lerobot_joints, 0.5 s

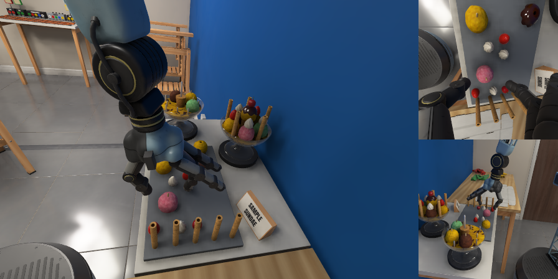R joints 4 37 -9 127 30 7 -19, 598 -121 93, 16 -6 -98, 91 -36 17, 75, tips 0 -50 176, 30 125 157, 0 48 178, -30 124 157. Torso joints 562. Camera 508 -415 462, 44 68 -59, 88 -46 12
{"j1.pos": 3.9, "j2.pos": 37.2, "j3.pos": -9.1, "j4.pos": 127.1, "j5.pos": 30.4, "j6.pos": 7.2, "j7.pos": -19.0, "grip.pos": 50, "thumb_x.pos": 0.0, "thumb_y.pos": -50.5, "thumb_z.pos": 175.8, "index_x.pos": 30.3, "index_y.pos": 124.5, "index_z.pos": 157.2, "middle_x.pos": 0.0, "middle_y.pos": 48.2, "middle_z.pos": 177.8, "ring_x.pos": -30.3, "ring_y.pos": 124.4, "ring_z.pos": 156.9, "t1.pos": 561.9}

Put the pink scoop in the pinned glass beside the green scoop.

{"j1.pos": 7.5, "j2.pos": 41.7, "j3.pos": -4.8, "j4.pos": 126.2, "j5.pos": 30.7, "j6.pos": 2.6, "j7.pos": -19.6, "grip.pos": 32, "thumb_x.pos": 0.0, "thumb_y.pos": -35.2, "thumb_z.pos": 175.8, "index_x.pos": 30.3, "index_y.pos": 124.5, "index_z.pos": 157.3, "middle_x.pos": 0.0, "middle_y.pos": 33.0, "middle_z.pos": 177.9, "ring_x.pos": -30.3, "ring_y.pos": 124.5, "ring_z.pos": 156.7, "t1.pos": 561.9}
